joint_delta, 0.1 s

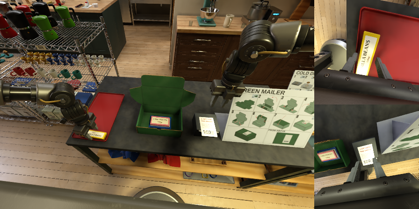R joints 113 29 -117 105 -70 15 -16, 521 -230 222, 0 0 -100, 0 -100 0, 35. L joints 90 56 -123 112 -60 -11 49, 415 393 26, -1 0 -100, 100 -8 -1, 53. Torso joints 764. Base. Camera 126 8 656, 64 6 -76, 10 -100 0

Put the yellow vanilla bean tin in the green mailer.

L496494503486503504493500 B500500500
